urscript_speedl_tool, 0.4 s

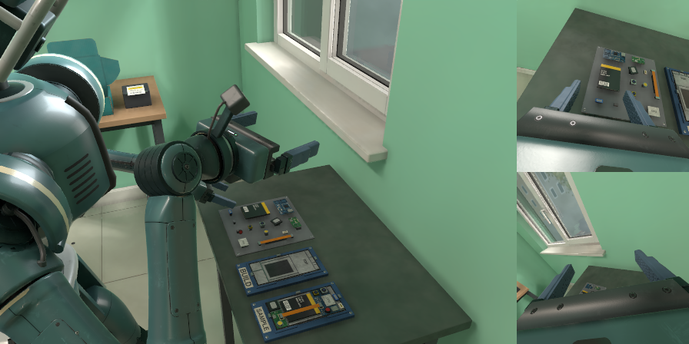R 23 287 575, 64 16 75, 74 12 -66, 110. L -108 687 990, 76 60 25, 30 1 -95, 78. Base. Camera 757, -1 53 85, 100 3 0

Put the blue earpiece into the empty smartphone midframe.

speedl(in_tool([0.000, 0.000, 0.000, 0.00, 0.00, 0.00]), a=5) # right
rq_move(0) # right
speedl(in_tool([-0.033, 0.002, 0.029, -0.01, 0.02, -0.01]), a=5) # left
rq_move(192) # left
set_base([0.000, 0.000, 0.000])
